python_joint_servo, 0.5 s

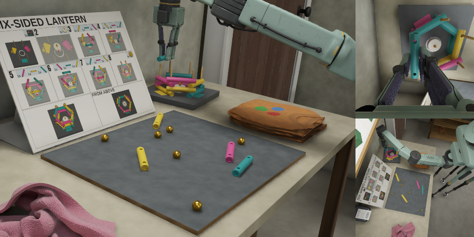R joints -9 108 94 57 72 96 48, 833 -225 133, 0 0 -100, -99 11 0, 16. Torso joints 601. Base. Camera 312 1091 415, 31 -89 -33, -93 -36 8
arm.servo_j([-0.155, 1.886, 1.648, 0.992, 1.261, 1.680, 0.836])
arm.gripper.move(0.016)
torso.move(0.601)
base.move(0.000, 0.000, 0.000)

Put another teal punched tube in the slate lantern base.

arm.servo_j([-0.166, 1.862, 1.658, 1.021, 1.273, 1.651, 0.824])
arm.gripper.move(0.013)
